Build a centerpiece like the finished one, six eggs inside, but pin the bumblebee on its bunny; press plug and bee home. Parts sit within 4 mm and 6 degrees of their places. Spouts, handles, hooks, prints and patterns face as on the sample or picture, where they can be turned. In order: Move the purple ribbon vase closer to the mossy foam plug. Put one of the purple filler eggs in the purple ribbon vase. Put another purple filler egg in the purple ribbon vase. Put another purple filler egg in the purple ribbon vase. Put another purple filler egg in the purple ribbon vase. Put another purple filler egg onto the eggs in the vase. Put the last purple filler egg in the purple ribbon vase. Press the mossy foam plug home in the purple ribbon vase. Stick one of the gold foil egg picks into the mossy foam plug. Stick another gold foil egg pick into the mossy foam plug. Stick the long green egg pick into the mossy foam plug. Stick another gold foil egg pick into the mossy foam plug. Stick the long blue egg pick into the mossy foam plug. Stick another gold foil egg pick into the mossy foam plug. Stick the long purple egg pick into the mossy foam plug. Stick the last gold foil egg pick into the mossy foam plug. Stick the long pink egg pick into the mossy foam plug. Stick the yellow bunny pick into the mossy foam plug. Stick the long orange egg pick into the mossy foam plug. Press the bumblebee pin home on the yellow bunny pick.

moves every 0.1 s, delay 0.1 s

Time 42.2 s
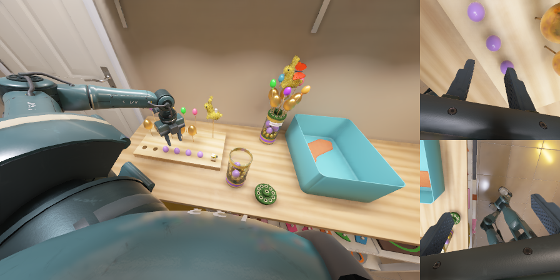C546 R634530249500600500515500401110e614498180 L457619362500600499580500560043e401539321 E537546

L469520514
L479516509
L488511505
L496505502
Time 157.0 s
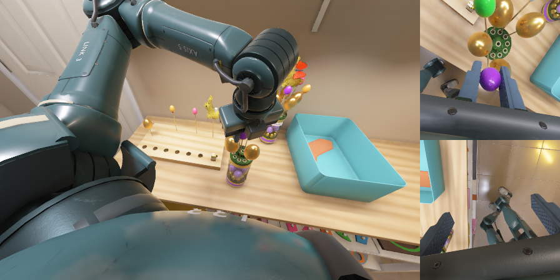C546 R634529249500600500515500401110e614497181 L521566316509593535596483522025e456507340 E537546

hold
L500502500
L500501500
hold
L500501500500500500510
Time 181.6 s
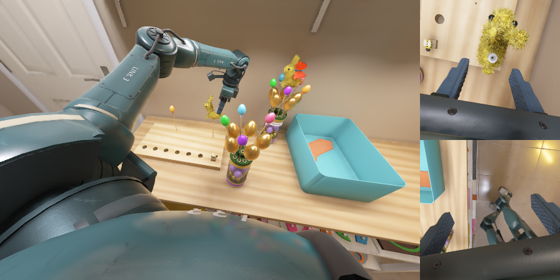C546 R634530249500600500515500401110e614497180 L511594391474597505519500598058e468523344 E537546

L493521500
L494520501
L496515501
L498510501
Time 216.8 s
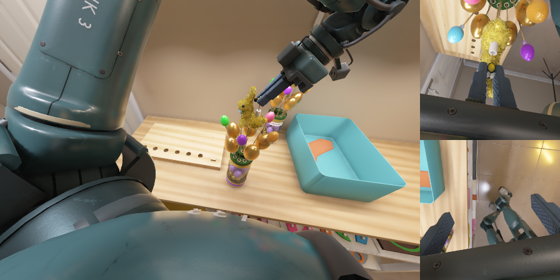C546 R634529249500600500515500401110e614497180 L531547330447584512481502402010e490480310 E537546

L500508500
L500507500
L500504500
hold
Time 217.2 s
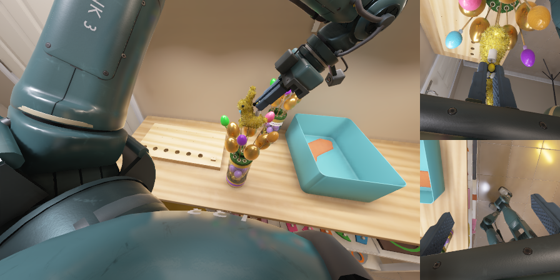C546 R634529249500600500515500401110e614497180 L531550330447584511481502402010e490481311 E537546

hold
L500501500500500500512
hold
L500500500
hold
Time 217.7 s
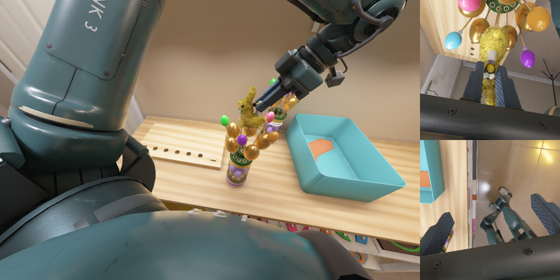C546 R634529249500600500515500401110e614497180 L531550330447584511481502402022e490481311 E537546

L503494499
L506489498
L507488498
L507489498
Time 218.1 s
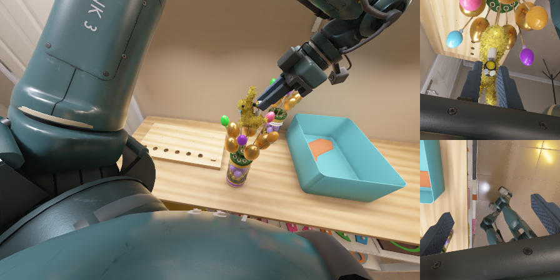C546 R634529249500600500515500401110e614497180 L533548329447584511481502402022e491481310 E537546

L504493499
hold
hold
hold
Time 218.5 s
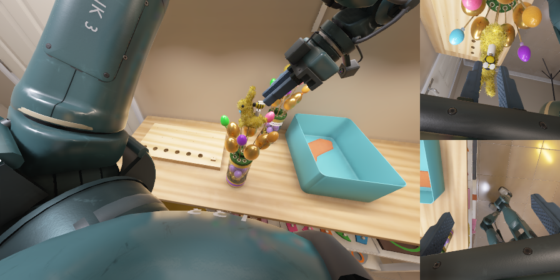C546 R634529249500600500515500401110e614497180 L534545329447584511481502402022e492481309 E537546

L500500500500500500478
hold
hold
hold
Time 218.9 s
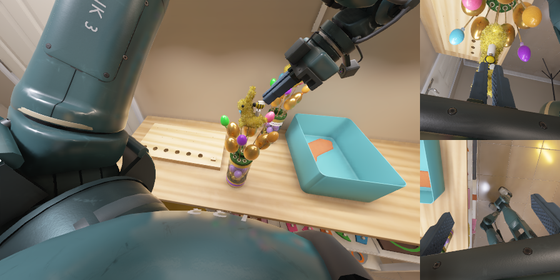C546 R634529249500600500515500401110e614497180 L534545329447584511481502402004e492481309 E537546

hold
hold
L498500501500500499500
L495500501499500498500
L493501502499500497500
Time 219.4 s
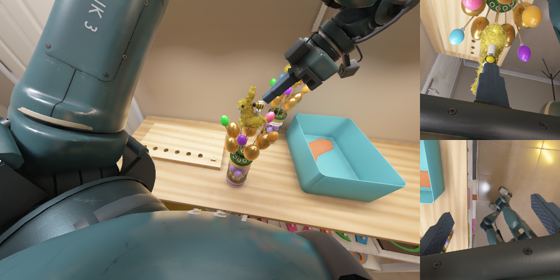C546 R634529249500600500515500401110e614497180 L534545329447584511481502402000e492480310 E537546

L492502502498500497500
L493503501
L496505501499500499500
L497507501
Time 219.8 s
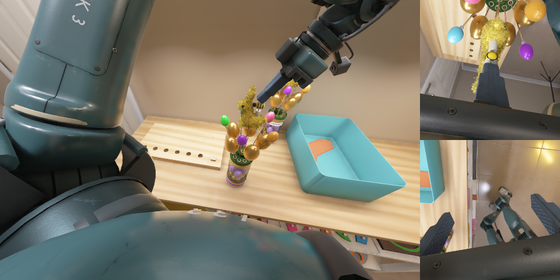C546 R634529249500600500515500401110e614497180 L531546329450586510481500402000e487479311 E537546

L497511501
L497515501
L498519501
L498521502
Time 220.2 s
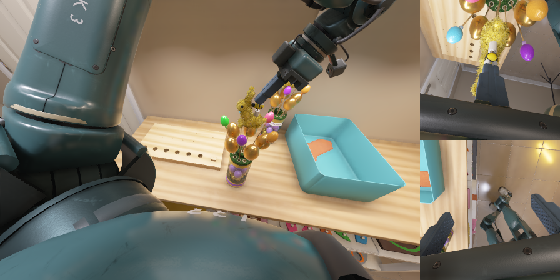C546 R634529249500600500515500401110e614497181 L530547330451587510481501402000e486479313 E537546

hold
L497519503
L498517502
L499512502
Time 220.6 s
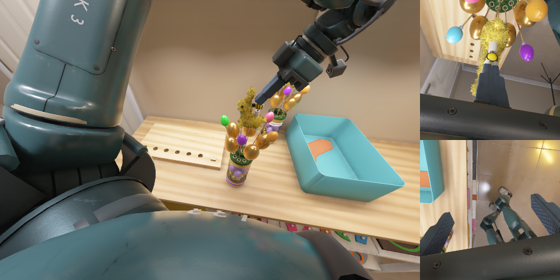C546 R634530249500600500515500401110e614497181 L530547330451586510482501402000e487479313 E537546

L500505502
L500500501499500500522
L500497500
L500496500
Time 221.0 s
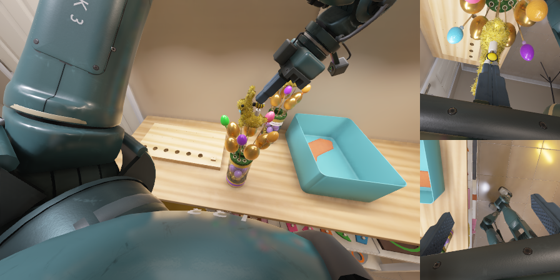C546 R634529249500600500515500401110e614497180 L531546330451586509482500402004e486479312 E537546

L500497500
L500502500
L501508500
L502513500
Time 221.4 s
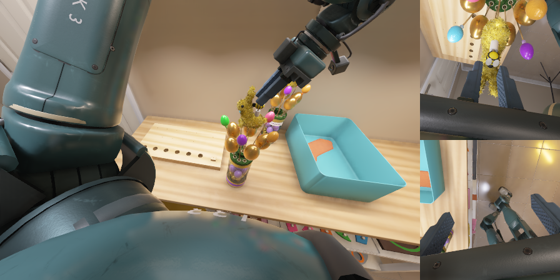C546 R634529249500600500515500401110e614497181 L531546330451587509482500402022e486479312 E537546

L502514499
L502510500
L501505500
hold
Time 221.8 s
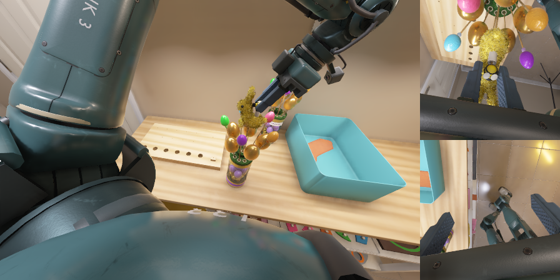C546 R634529249500600500515500401110e614497180 L531551330451587509482500402022e488481313 E537546

hold
L500500500500500500487
hold
hold
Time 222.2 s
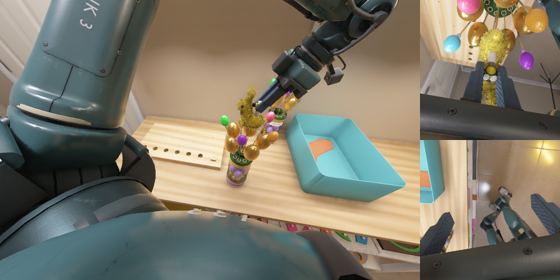C546 R634529249500600500515500401110e614497180 L531551330451587509482500402016e488481313 E537546

hold
hold
hold
L500498500500500500497
L500496500500500500506
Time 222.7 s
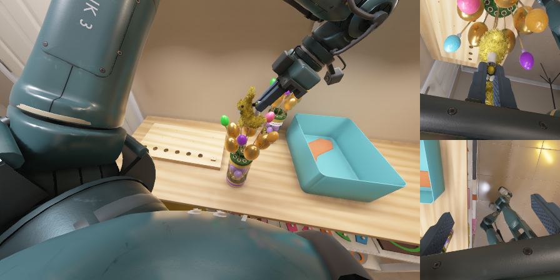C546 R634529249500600500515500401110e614497180 L531551330451587509482500402011e488481313 E537546

L500496500
L500496500
hold
hold
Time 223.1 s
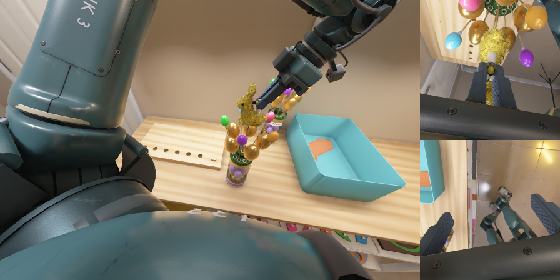C546 R634529249500600500515500401110e614497180 L531549330451587509482500402010e488480312 E537546

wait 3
L500503500
L500506500
L500507500
L500506500500500500520
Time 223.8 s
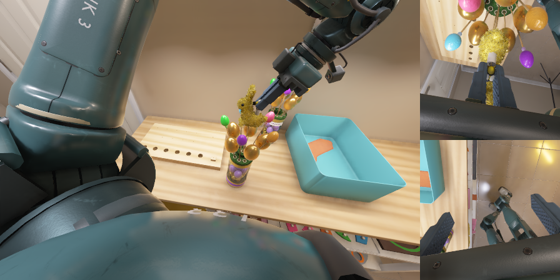C546 R634529249500600500515500401110e614497180 L531550330451587509482500402010e488481313 E537546

L500504500
hold
hold
hold
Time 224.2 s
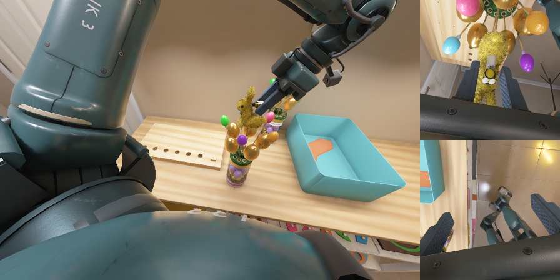C546 R634529249500600500515500401110e614497180 L531552330451587509482500402030e488481313 E537546

hold
L500499500
L503495499
L508490498
L516490496
L524492495500500500540
